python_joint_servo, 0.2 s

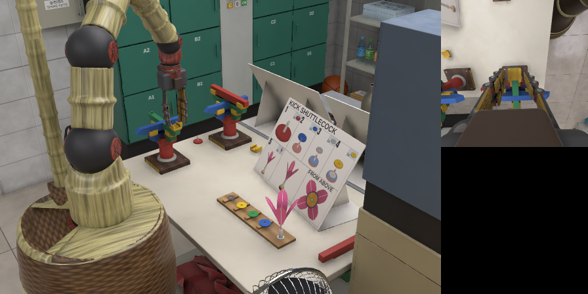R joints -49 17 30 86 0 47 132, 422 448 224, 0 0 -100, -99 -12 0, 46. Torso joints 291. Base. Camera -177 -1082 983, 40 79 -47, 88 -47 -3
arm.servo_j([-0.851, 0.300, 0.527, 1.496, 0.002, 0.815, 2.297])
arm.gripper.move(0.046)
torso.move(0.291)
base.move(0.000, 0.000, 0.000)

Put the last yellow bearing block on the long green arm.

arm.servo_j([-0.843, 0.284, 0.505, 1.489, 0.002, 0.862, 2.273])
arm.gripper.move(0.074)
